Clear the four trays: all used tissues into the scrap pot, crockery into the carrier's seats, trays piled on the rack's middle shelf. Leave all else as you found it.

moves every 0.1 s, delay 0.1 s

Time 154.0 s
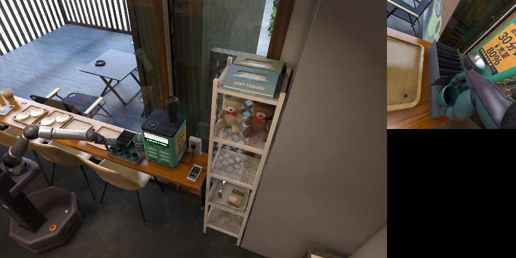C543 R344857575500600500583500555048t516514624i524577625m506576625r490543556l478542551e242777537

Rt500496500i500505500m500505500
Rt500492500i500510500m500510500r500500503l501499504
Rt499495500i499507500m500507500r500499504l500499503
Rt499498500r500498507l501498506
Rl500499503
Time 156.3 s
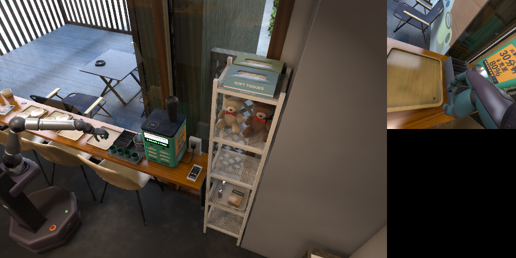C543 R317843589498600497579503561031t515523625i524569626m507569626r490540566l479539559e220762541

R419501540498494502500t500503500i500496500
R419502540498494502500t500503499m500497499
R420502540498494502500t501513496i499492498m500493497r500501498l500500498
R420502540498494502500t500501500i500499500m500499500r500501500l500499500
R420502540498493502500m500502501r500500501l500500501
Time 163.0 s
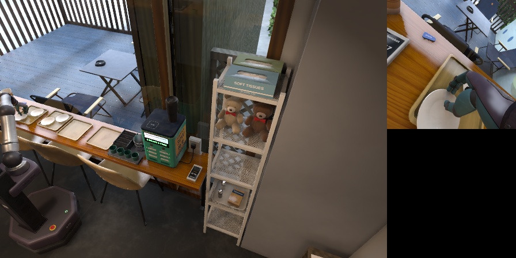C543 R113862687492598480536522591023t515529624i524565625m507567626r490540566l479539560e161787600

R499481494513500495500
R500487495
hold
R501497499502500499500m499498499
hold
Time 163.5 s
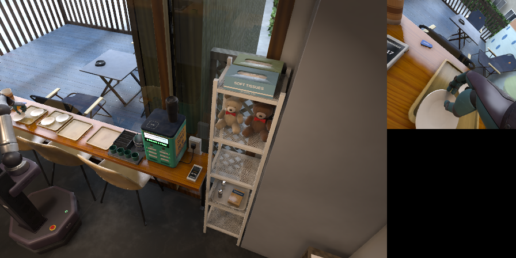C543 R113857686497600491537510592022t515529624i524565625m506565625r490540566l479539560e160781595

Rm500499500
hold
hold
hold
hold
R502499498m500500501
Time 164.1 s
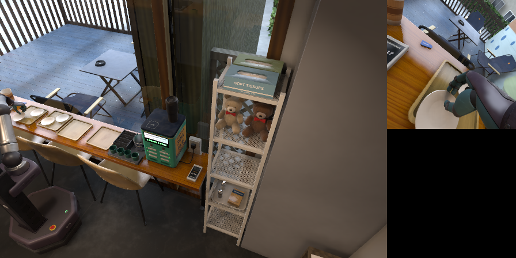C543 R113857686497600492537509593021t515529624i524565625m506564625r490540566l479539560e160781595

hold
hold
Rm500500499
hold
hold
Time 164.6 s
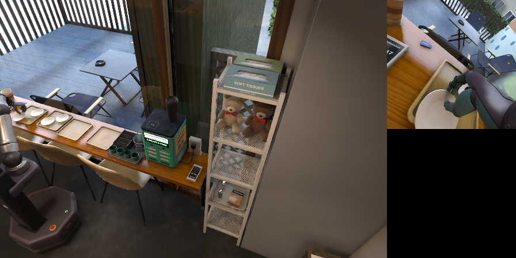C543 R113857686497600492537509593022t515529624i524565625m506565625r490540566l479539560e160781595

hold
R498498491506500498500
R495497483512500496500
R490496473519500493500
R488496466525500490500
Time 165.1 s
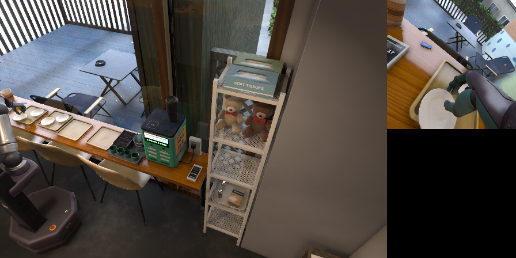C543 R112857682501600502537498593022t515529624i524565625m506565625r490540566l479539560e157776589

R486496461529500489500e471480458
R485496458531500488500
R485497459531500488500
R486500462529499489500
R488506470523499492500
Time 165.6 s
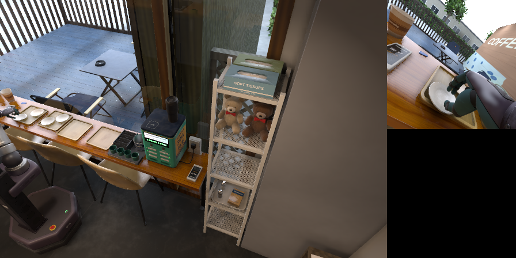C543 R107856668517590540533456584022t515529624i524565625m506565625r490540566l479539560e145771574

R492512479517499495500
R497517489510500497500
R500519497
R502517503
R503514505t500505500i500496500m500495500
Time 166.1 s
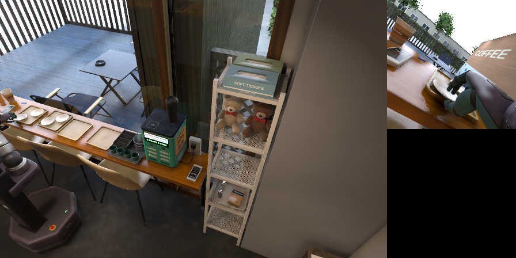C543 R105862665521582553530443576022t515529624i524565625m506565625r490540566l479539560e137775573

R502508504
Rt500505500i500496500m500495500
Rt500504500i500496500m500495500
Rt500504500i500496500m501500500
Rt500504500i500501500m500501500
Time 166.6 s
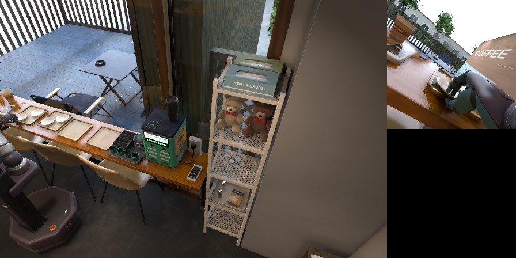C543 R106864666521582553530443576009t515536624i524560626m507559626r490540566l479539560e137776574

Rt500504500i500501500
Rt500504500
Rt500505500
Rt500502499i500498499m500498499
Rt501510496i499493498m500494497r500500498l500500498
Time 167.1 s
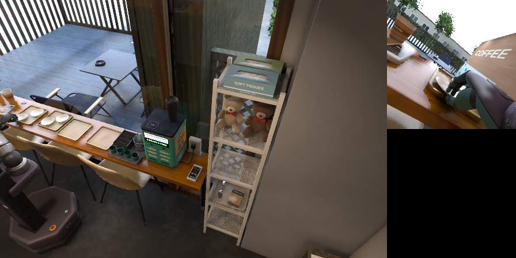C543 R106864666521582553530443576005t515541625i524561625m506561626r490540566l479539560e137776574

Rt502519491i498489496m499489495r500500497l501500497
Rt503525488i498487495m499487494r500500497
Rt503523488r500500497l501501497
R501500499r500500497
Rr500500497l500500498
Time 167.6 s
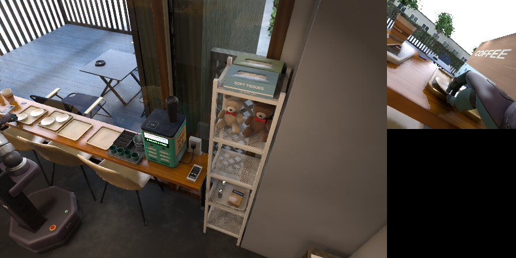C543 R106864666521582554530442576000t516543623i524558625m507559625r490540562l479540556e136776574

Rr500500497l500500498
hold
Rt503523489r500501497l500501498
R500498499
R500490499499500501500
R500479499497500501500r500501499l500501498
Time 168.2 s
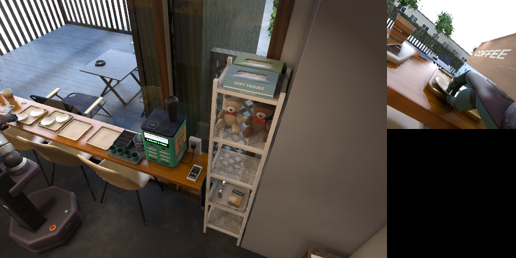C543 R106864666521582554530442576000t516543623i524558625m507559625r490541558l478541553e137776574

R501466499494500502500
R501457500490500504500
R502453501484500507500t502521490r500501499
R503453502477500509500
R505455503472500511500
